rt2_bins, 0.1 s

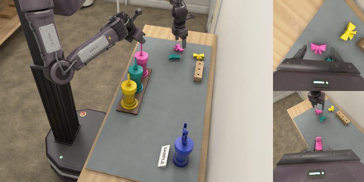R 366 107 1042, 32 56 -77, 87 -49 1, 19. L 542 395 864, 14 10 -99, 57 -82 0, 81. Base. Camera 614 -995 1823, -17 69 -71, 97 24 1

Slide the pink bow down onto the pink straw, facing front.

0 128 128 127 128 128 128 229 128 128 128 128 128 128 67 128 128 128
